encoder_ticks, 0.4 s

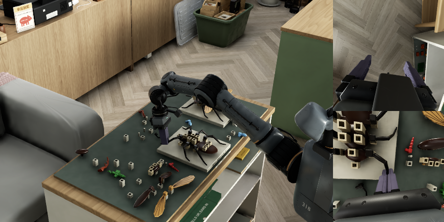R joints 143 46 102 69 70 60 -152, 216 -736 910, -2 28 -96, 78 61 16, 5. L joints 22 -10 -37 90 13 -115 26, 460 -38 707, 0 0 -100, 0 -100 0, 94. Torso joints 248. Base. Camera 1135 634 2110, -47 -70 -54, -84 55 2
3676,2575,3204,2828,2840,2728,315,5,2302,1929,1629,3075,2197,742,2342,94,248,0,0,2048

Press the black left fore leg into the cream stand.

3671,2578,3202,2831,2837,2722,309,0,2302,1930,1629,3074,2197,743,2342,94,249,0,0,2048
